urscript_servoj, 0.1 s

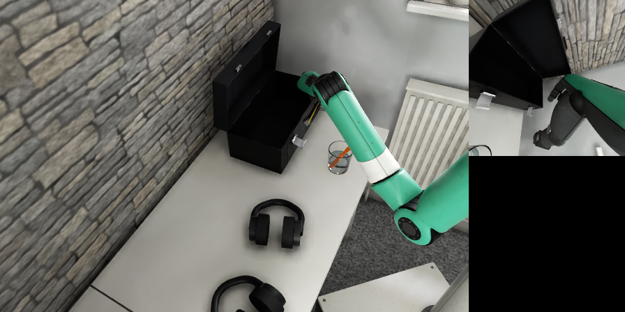R joints 71 7 117 -30 -75 -15, 146 -577 255, -53 -29 -80, 31 -94 13, 56, tips 24 6 153, 22 111 154, 9 54 92. Camera 590 283 1035, -11 -67 -74, -96 25 -9
servoj([1.2431, 0.1208, 2.0365, -0.5200, -1.3104, -0.2694])
rq_move(134)
set_thumb([0.024, 0.006, 0.153])
set_index([0.022, 0.111, 0.154])
set_middle([0.009, 0.054, 0.092])

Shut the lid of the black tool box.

servoj([1.3286, 0.2074, 2.0200, -0.2371, -1.2785, -0.3416])
rq_move(132)
set_thumb([0.021, 0.005, 0.153])
